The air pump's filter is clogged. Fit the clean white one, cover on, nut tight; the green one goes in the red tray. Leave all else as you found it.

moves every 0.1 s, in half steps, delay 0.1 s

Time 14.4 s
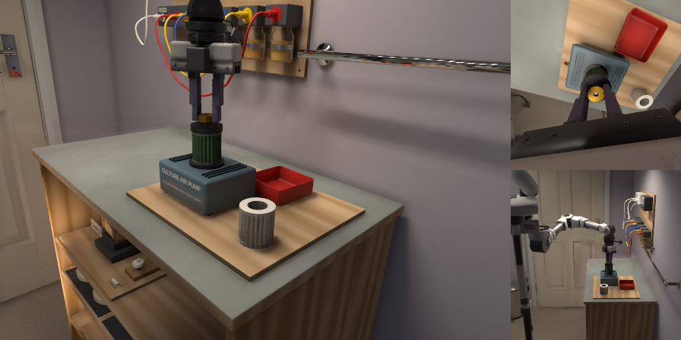C520 R480535403500600500600500495027e391469386

R501500499500372500500e503476494
R501500499500372500500
R501500499500374500500
R501500499500388500500
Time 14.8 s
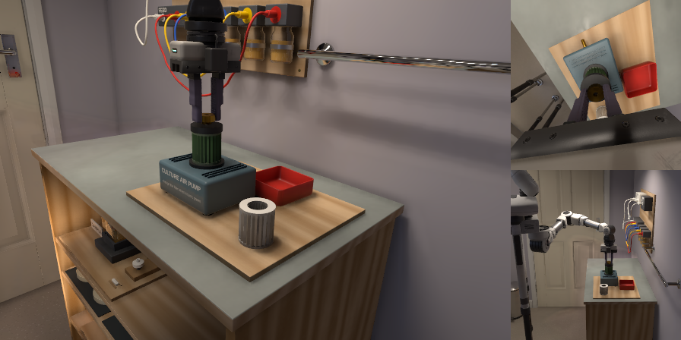C520 R480535403500600500567500574027e392463385

R501500499500406500517
R501500499500444500500
R501500499500476500500
R500500500
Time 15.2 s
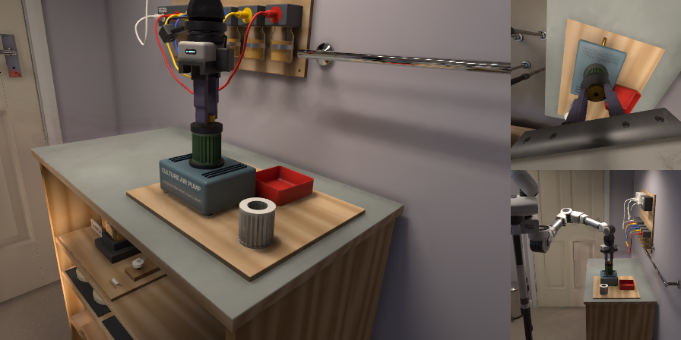C520 R481535402500600500529500596044e393459384

hold
hold
R499500501500506500500
R500500500500536500500
